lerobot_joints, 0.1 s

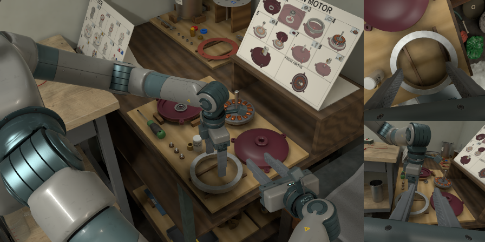R joints 23 57 -32 99 -49 55 -80, 563 -234 252, 20 95 -26, 98 -20 0, 40. L joints 52 8 -69 88 -129 100 54, 563 -36 84, 0 0 -100, -26 -97 0, 95. Torso joints 841. Base. Camera 50 -782 1055, 36 66 -66, 84 -54 -8
{"right_j1.pos": 22.7, "right_j2.pos": 57.2, "right_j3.pos": -32.0, "right_j4.pos": 99.1, "right_j5.pos": -48.7, "right_j6.pos": 55.0, "right_j7.pos": -79.5, "right_grip.pos": 31, "left_j1.pos": 52.1, "left_j2.pos": 8.2, "left_j3.pos": -68.8, "left_j4.pos": 88.2, "left_j5.pos": -128.9, "left_j6.pos": 100.3, "left_j7.pos": 54.2, "left_grip.pos": 75, "t1.pos": 840.6, "forward.pos": 0.0, "left.pos": 0.0, "turn_left.pos": 0.0}

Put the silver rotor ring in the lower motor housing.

{"right_j1.pos": 22.7, "right_j2.pos": 57.2, "right_j3.pos": -32.0, "right_j4.pos": 99.1, "right_j5.pos": -48.7, "right_j6.pos": 55.1, "right_j7.pos": -79.6, "right_grip.pos": 31, "left_j1.pos": 52.0, "left_j2.pos": 8.2, "left_j3.pos": -68.9, "left_j4.pos": 87.9, "left_j5.pos": -129.1, "left_j6.pos": 99.9, "left_j7.pos": 54.0, "left_grip.pos": 75, "t1.pos": 840.6, "forward.pos": 0.0, "left.pos": 0.0, "turn_left.pos": 0.0}
